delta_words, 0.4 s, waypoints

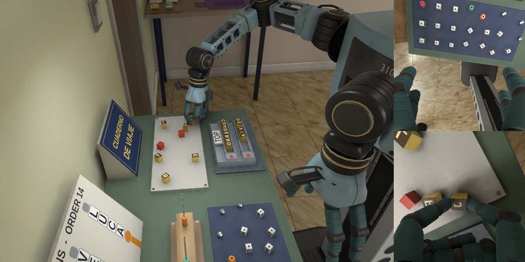R -17 607 835, -7 99 -13, 47 15 87, 16, tips 18 -16 132, 19 17 131, -19 -19 81, -19 12 105. L 191 413 285, 0 100 0, -21 0 98, 112, tips 19 66 131, 19 -66 131, -19 -66 131, -19 66 131. Base. Camera 1504, -2 62 79, 100 3 0

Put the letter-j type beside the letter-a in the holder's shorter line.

R right 19 up 17 near 20 cw 10 close 16t500506499i500491497m500498504r500508490 L right 0 B500500500
